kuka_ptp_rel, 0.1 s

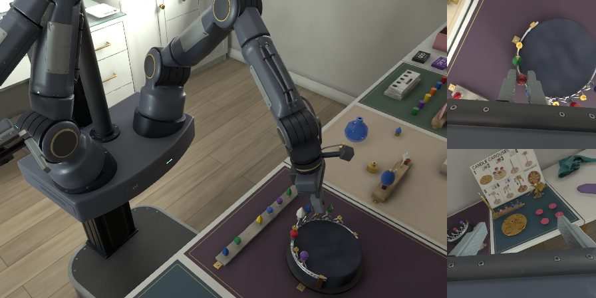R joints 87 -44 -24 149 60 78 72, 202 -353 300, 92 -19 -36, -29 -92 -27, 110. L joints -19 50 -6 78 -38 45 57, 623 110 112, 33 11 -94, 32 -95 0, 17. Torso joints 485. Base. Camera 804 -520 809, -45 61 -65, 80 60 0

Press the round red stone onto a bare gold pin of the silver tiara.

L: PTP_REL {A1 0.07, A2 0.34, A3 -0.13, A4 0.03, A5 -0.08, A6 -0.40, A7 0.13}
L: GRIP(0.5)
